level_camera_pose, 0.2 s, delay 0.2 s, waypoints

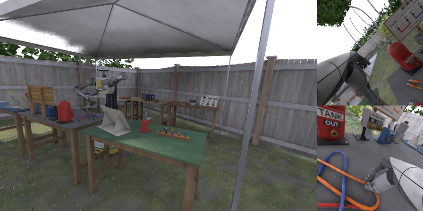R -1108 566 1974, 6 98 -20, -98 2 -19, 0, tips 17 40 135, 26 56 136, 7 56 135, -11 44 62. L -888 258 1844, -11 87 -48, 46 48 75, 104, tips 9 10 133, 25 -112 135, 6 -113 135, -11 -113 131. Base. Camera 586, 1 19 98, 100 -4 0
R223641744506598480402502481000t500500500i500500500m500500500r500500500 L278564711489587452546548575104t500500500i500500500m500500500r500500500 B500500500

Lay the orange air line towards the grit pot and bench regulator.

R214641752507598481404502471000t503524490i496486494m499491495r500503498
